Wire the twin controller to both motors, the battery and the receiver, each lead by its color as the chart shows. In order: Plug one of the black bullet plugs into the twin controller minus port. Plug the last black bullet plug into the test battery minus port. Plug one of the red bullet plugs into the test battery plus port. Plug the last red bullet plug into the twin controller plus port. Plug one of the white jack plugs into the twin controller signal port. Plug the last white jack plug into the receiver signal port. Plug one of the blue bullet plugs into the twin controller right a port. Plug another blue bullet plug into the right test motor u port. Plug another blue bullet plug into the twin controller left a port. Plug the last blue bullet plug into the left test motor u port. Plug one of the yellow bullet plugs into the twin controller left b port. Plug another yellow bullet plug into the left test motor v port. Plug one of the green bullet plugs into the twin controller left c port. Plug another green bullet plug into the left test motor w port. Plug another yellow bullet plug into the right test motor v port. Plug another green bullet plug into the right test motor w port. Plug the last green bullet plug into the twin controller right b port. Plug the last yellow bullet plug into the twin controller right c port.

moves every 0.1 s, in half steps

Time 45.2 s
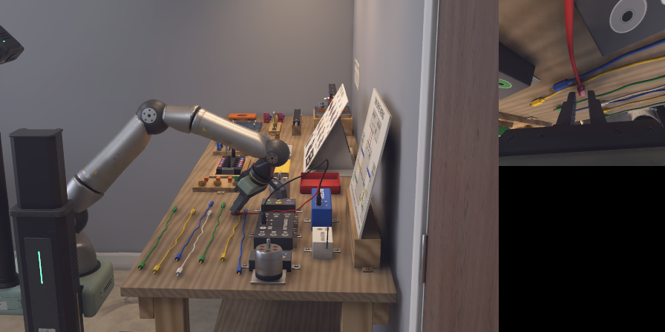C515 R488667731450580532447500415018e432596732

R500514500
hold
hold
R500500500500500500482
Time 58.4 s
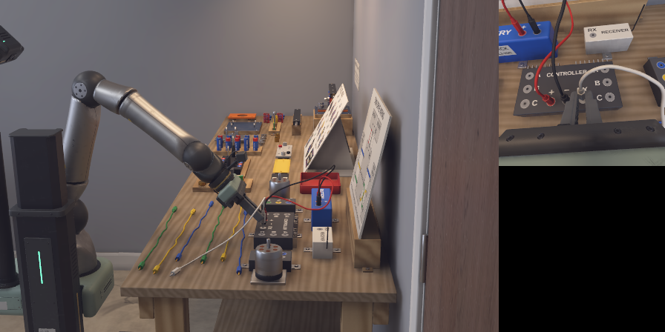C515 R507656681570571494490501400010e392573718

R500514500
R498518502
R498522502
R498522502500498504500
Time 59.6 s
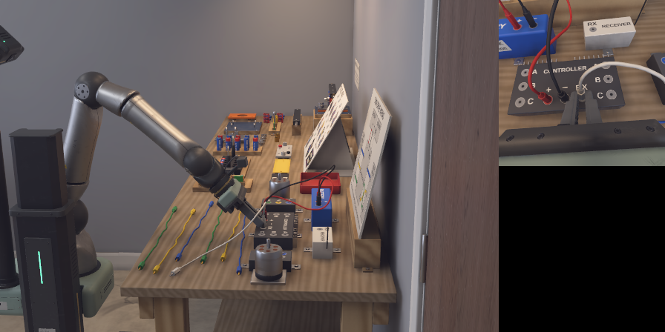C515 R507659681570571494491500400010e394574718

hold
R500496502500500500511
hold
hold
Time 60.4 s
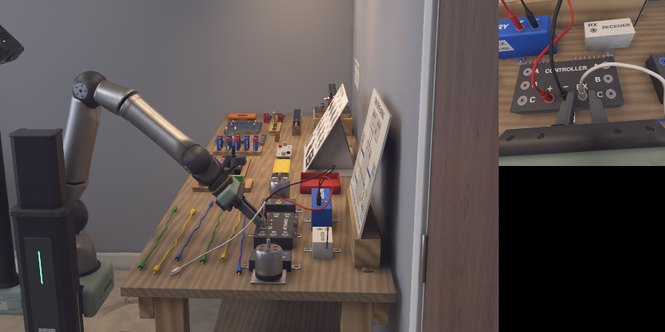C515 R505657681570571494491500400021e391573718

R458466495494492512500
R458470485487482524500
R453476469481476535500
R445482454477474539500
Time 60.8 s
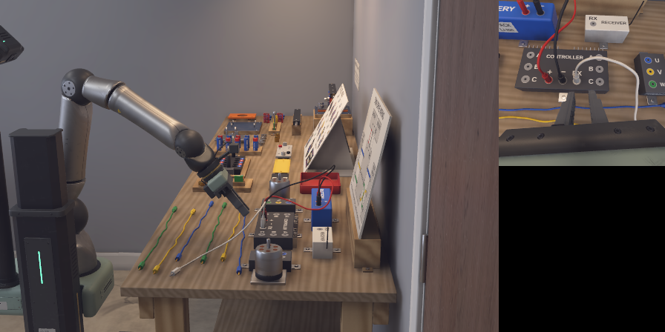C515 R495650678559581495504491400021e385572718

R444490442475474543500
R446498438473472545500
R450502435473470545500
R450502435475472543500
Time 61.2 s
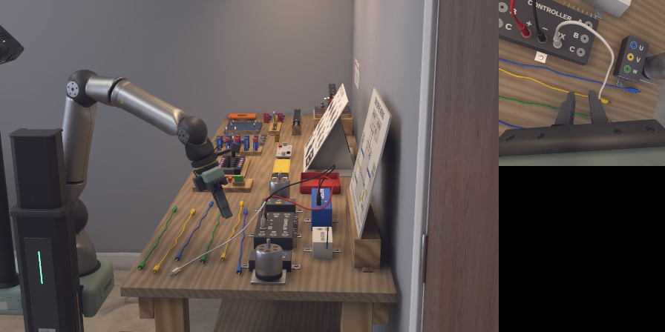C515 R483649664532594487530477407021e389573718

R450502433475472543500
R450502433473470545500
R450502435473470545500e528510491
R450502435475472543500
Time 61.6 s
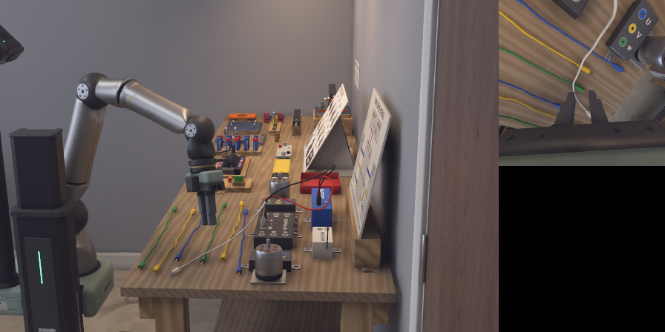C515 R472649650505596472557475422021e396575716

R448500434475472543500
R450502435473472545500
R452506437473472543500
R454514439475470543500
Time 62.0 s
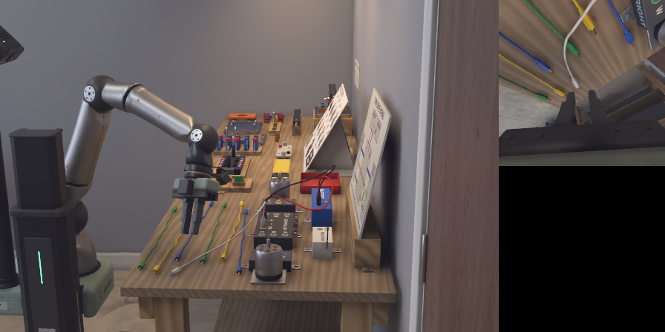C515 R461649635483587453579484441021e401576716

R460528449477472539500
R473540465479478535500
R485542482485484524500
R494538492490490514500
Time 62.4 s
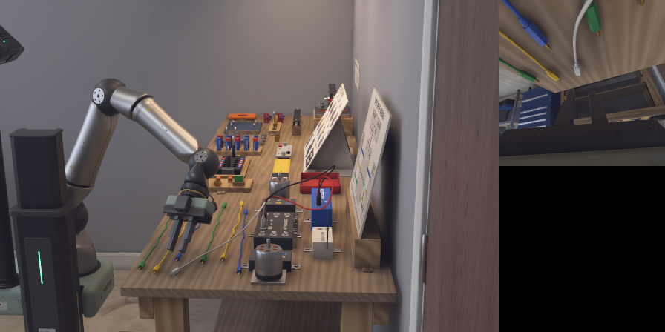C515 R454657627472573437591498458021e406579716

R496522498
hold
hold
hold
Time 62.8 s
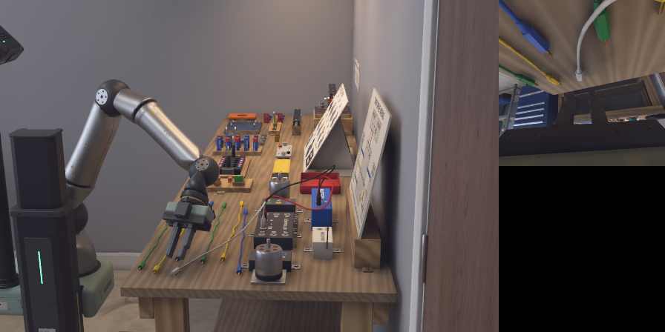C515 R454660627471571435591500459021e408579717

R500522502500500500497
R500540502502502502500
R502540502
R500530504
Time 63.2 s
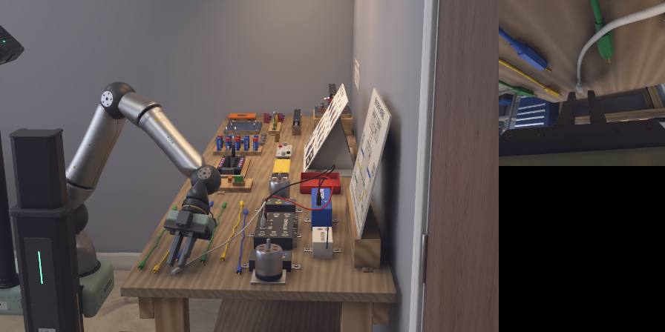C515 R454666627470571436591501458018e412581717

R500518504
hold
hold
R500500500500500498482
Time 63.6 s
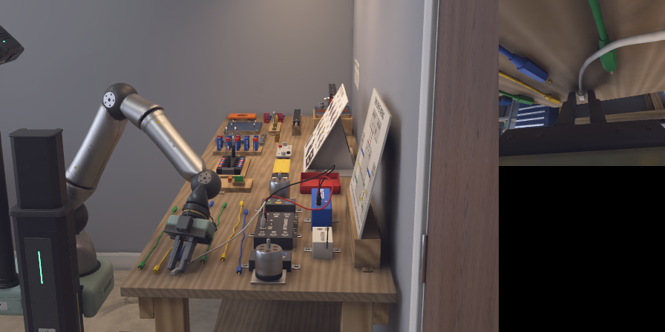C515 R454668627470571436591500458018e413582717

hold
hold
hold
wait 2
R500478500504502498500
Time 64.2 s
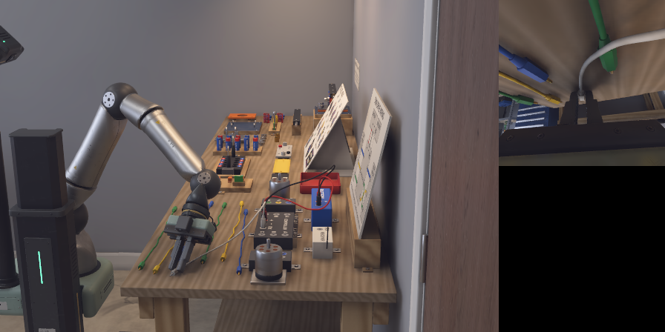C515 R454668627471571436591500458011e412581717

R502456500508504492500
R504438500514506486500
R514430504520508483500
R536428515525510477500
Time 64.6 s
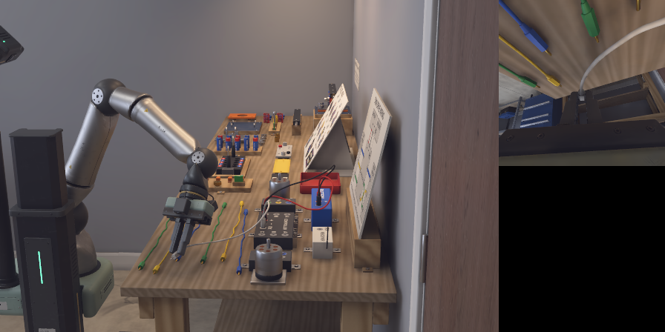C515 R456656628475580445589496454011e405578715

R563432528527514473500
R587454539531516469500
R607478549535516467500
R616490551537516465500
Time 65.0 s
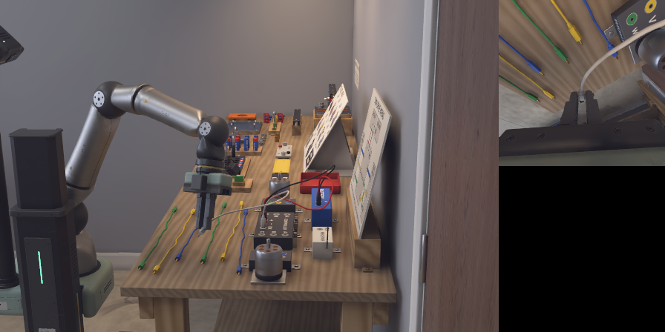C515 R474645636490594468581489442011e409580711

R616494553537516465500
R616494553537516463500
R618496553539516463500
R616496551539516463500
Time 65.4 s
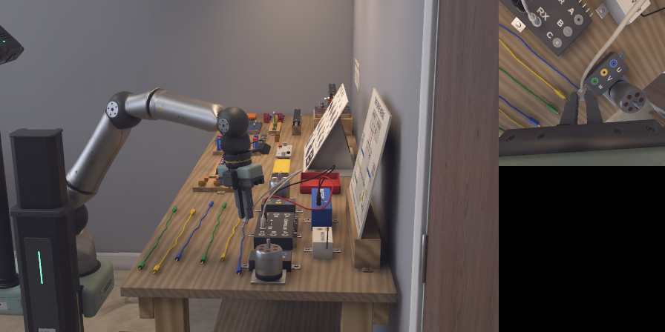C515 R500643648515599496570487430011e418587704

R616498551539518463500
R614500553539518463500
R612504551537518463500
R603510547535516465500
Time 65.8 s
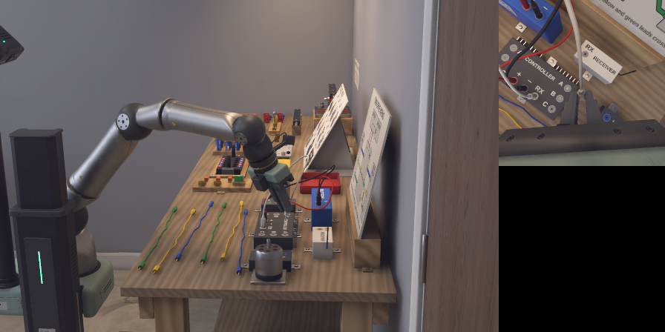C515 R525642660542589520557492418011e425593698

R591514541531514469500
R573524532525514475500
R553530524521512479500
R532532515514506488500
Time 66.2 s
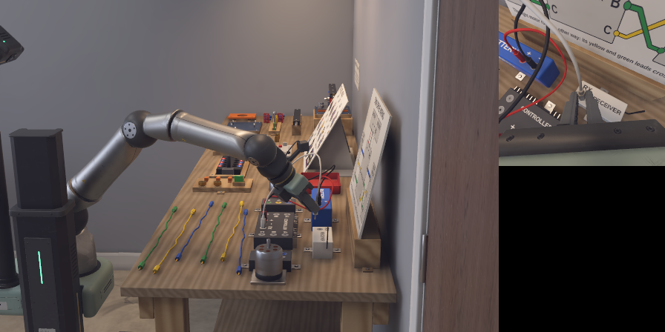C515 R541646668560573532548499412011e428597695

R514532508506502496500
R506522504
R500508498500502500500
hold
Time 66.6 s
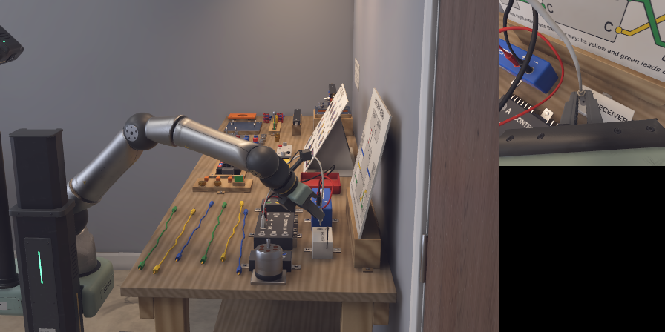C515 R543650669562571533547500412011e429598695

hold
hold
hold
R500506500500500498500
R500510500502500496500
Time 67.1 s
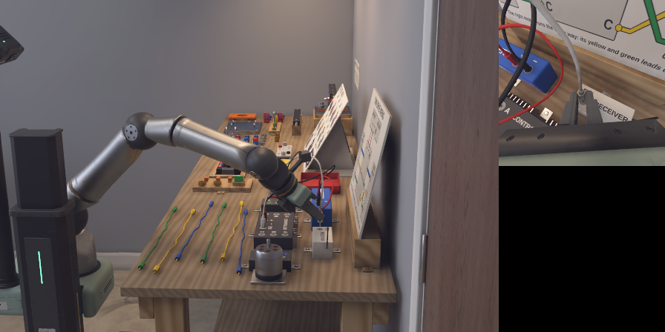C515 R543651669563571533547500412011e429598695

R500512498
R500512498
R500514500
R500514502
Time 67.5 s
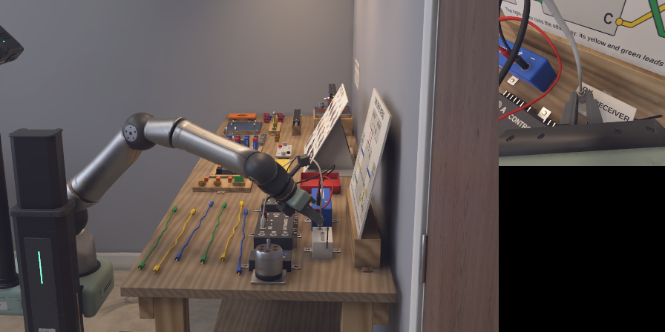C515 R543654668564570533547500412011e429598694

R500518500
R500522500
R500522500498500504500
R500528500
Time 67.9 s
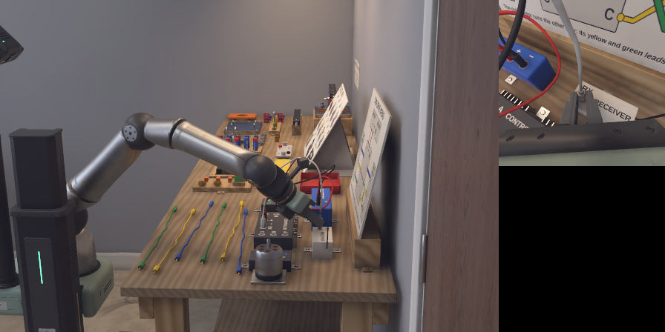C515 R543655668564569533547499412011e429598694

hold
hold
R500508500500500504500
R500498502500500502500
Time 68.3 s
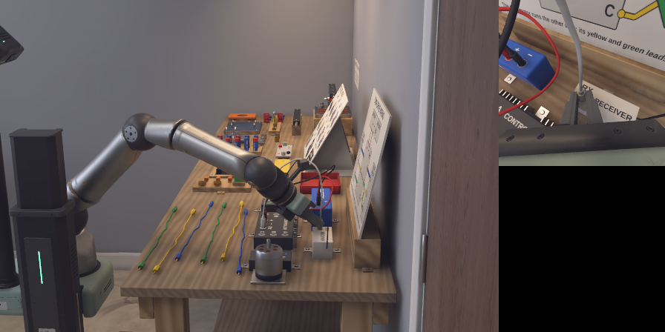C515 R543656668564569533547500411011e429598694

R500496502
hold
hold
R500496500502500500510
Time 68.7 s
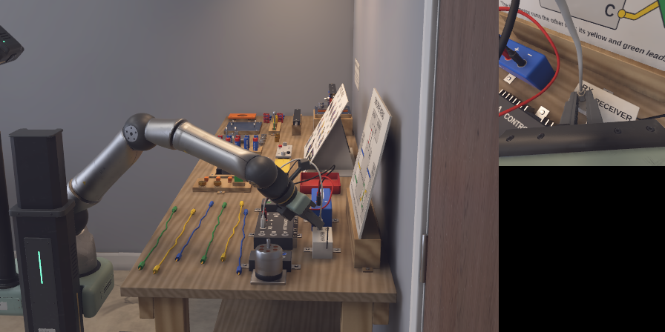C515 R543656668563570533546500411011e429598694

hold
hold
R500502500
hold
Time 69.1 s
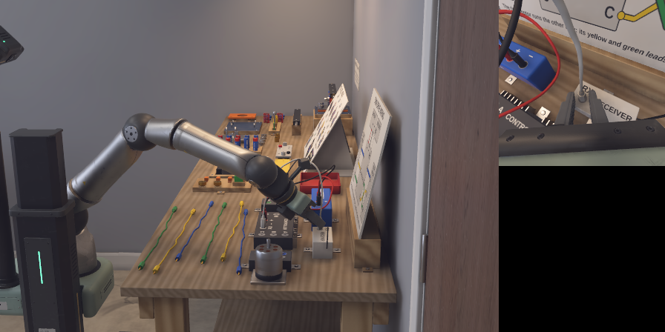C515 R543655669563570533546500411021e429598694

hold
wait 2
R484484492
R467468483500502502500
R453460475506510510500
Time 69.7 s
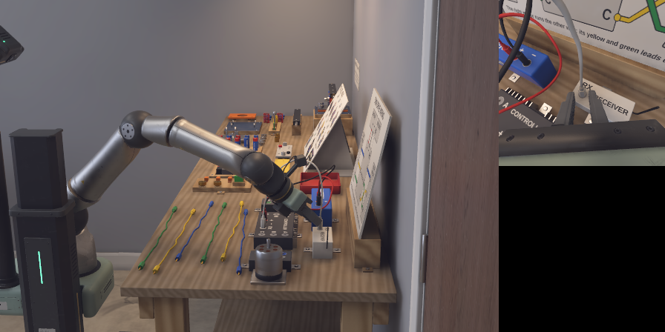C515 R540652667563570533546500411021e427596694

R445464470513518520500
R425466460517528528500
R411470455521534533500
R401476459523534535500
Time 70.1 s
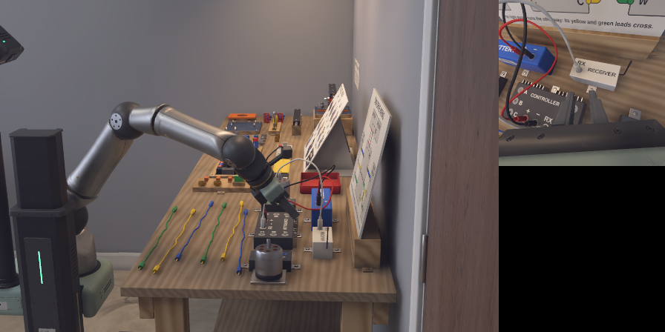C515 R524644658555578530525519405021e420590695

R397484471523534537500
R400488511523536537500
R407492551523536537500
R418496578523536537500
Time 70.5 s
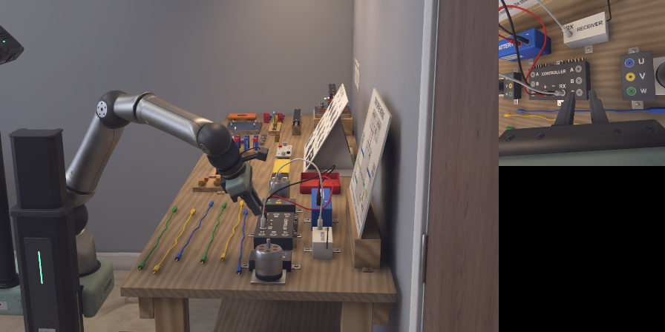C515 R502641660541585532491538408021e410583701

R429498588523536537500
R433498596523536537500
R433498596523536537500
R439500600523536537500
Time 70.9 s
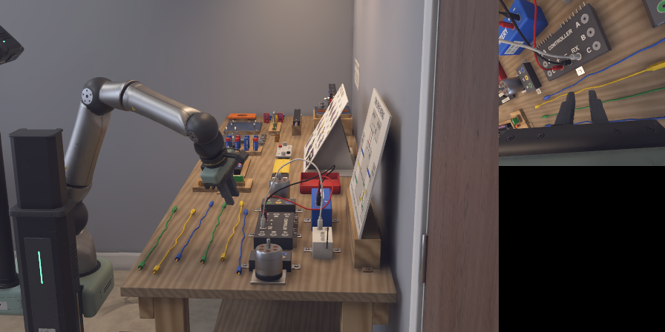C515 R486641680527589537455546424021e399576711

R449500604523536537500
R477498609525534537500
R509498612525536537500
R533502611525536537500
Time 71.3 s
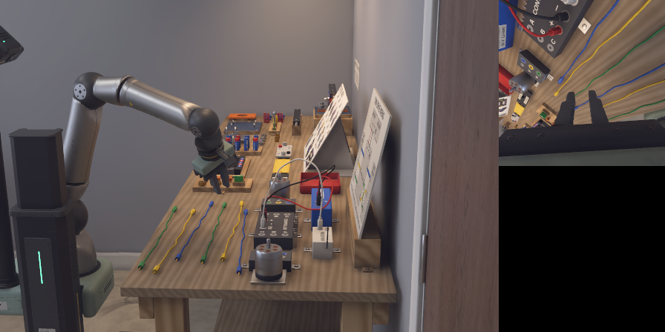C515 R481640703514587548424540449021e394574717

R545502607523536537500
R551506605523536537500e550516509
R551512601523536533500
R540532579523534531500
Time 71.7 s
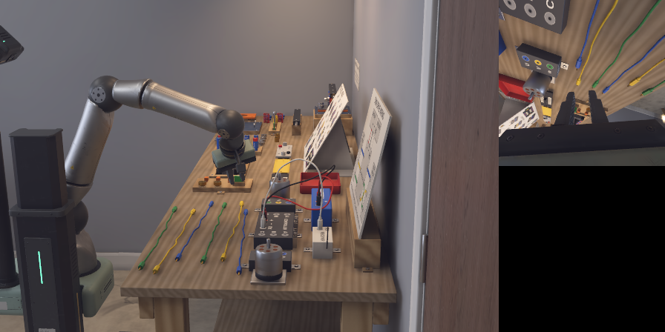C515 R491642726505580560405522479021e404577719

R530554557521530529500
R517564530517526524500
R506562512513520518500
R500552502510514512500
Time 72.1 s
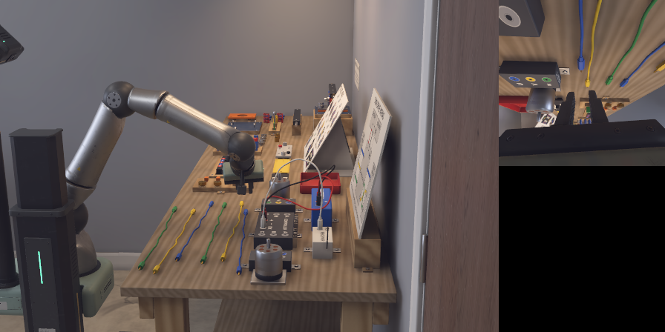C515 R495655735503573569400504500021e413581720

R500540500506508508500
R500520498
hold
hold
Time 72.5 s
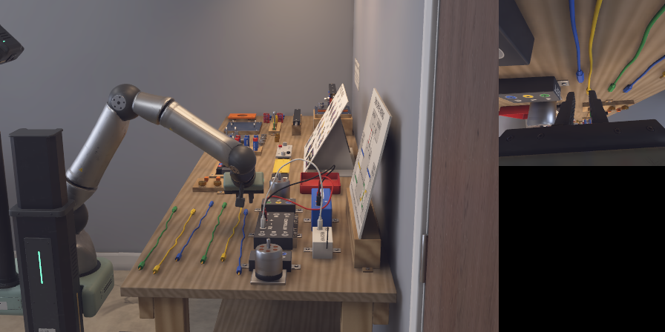C515 R495660734503571571400501503021e415583720

hold
R500520500500502500496
R500538500
R502538500
